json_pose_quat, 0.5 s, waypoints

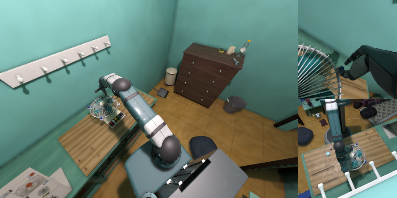R 799 132 963, 0 1 -100, 99 14 0, 13, tips 15 27 124, 16 65 126, 7 45 63. Base. Camera 5 131 1666, 54 -35 -77, -54 -84 0
{"arm": {"position": [0.799, 0.132, 0.963], "rotation": [0.005, -0.656, -0.755, -0.004], "gripper": 0.013, "thumb": [0.015, 0.027, 0.124], "index": [0.016, 0.065, 0.126], "middle": [0.007, 0.045, 0.063]}, "base": [0.000, 0.000, 0.000]}

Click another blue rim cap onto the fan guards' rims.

{"arm": {"position": [0.799, 0.131, 0.964], "gripper": 0.005, "thumb": [0.015, 0.032, 0.124], "index": [0.016, 0.058, 0.126], "middle": [0.006, 0.044, 0.075]}}
